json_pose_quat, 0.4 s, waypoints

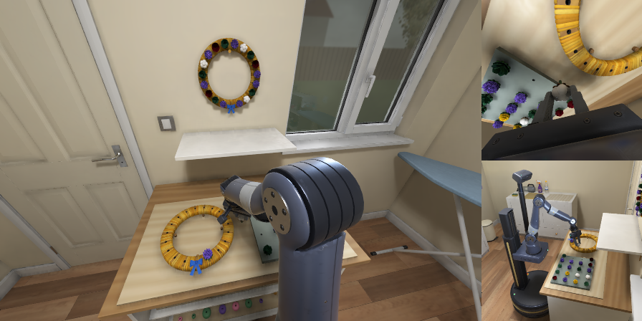R 501 50 140, 29 -18 -94, 53 85 0, 35. Base. Head -10 30. Camera 30 138 691, 85 -15 -50, -17 -98 0
{"arm": {"position": [0.501, 0.050, 0.140], "rotation": [0.166, 0.271, 0.947, -0.050], "gripper": 0.035}, "base": [0.000, 0.000, 0.000], "head": [-0.175, 0.524]}

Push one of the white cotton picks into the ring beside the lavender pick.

{"arm": {"position": [0.432, 0.156, 0.125], "rotation": [0.164, 0.271, 0.947, -0.047], "gripper": 0.026}}
